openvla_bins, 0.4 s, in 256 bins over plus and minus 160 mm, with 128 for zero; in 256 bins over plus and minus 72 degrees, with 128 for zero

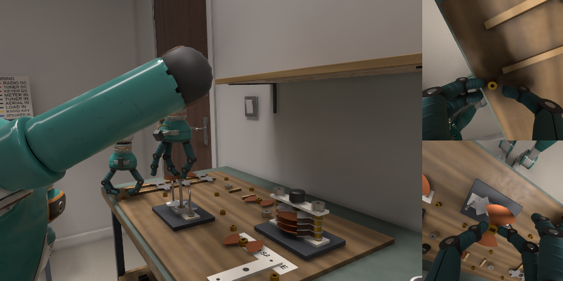R -90 88 829, 3 98 20, -89 -6 45, 44, tips 0 -16 145, 12 75 147, -12 15 147. L -293 182 1017, -3 99 14, 100 2 7, 28, tips 0 23 130, 12 -21 131, -12 -22 131. Base. Camera 346, -4 -99 -15

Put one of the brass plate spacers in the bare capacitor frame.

129 149 131 128 128 128 58 128 128 128 128 128 128 128 128 128 129 138 129 128 128 128 35 128 126 128 128 134 128 128 133 128 128 128 128
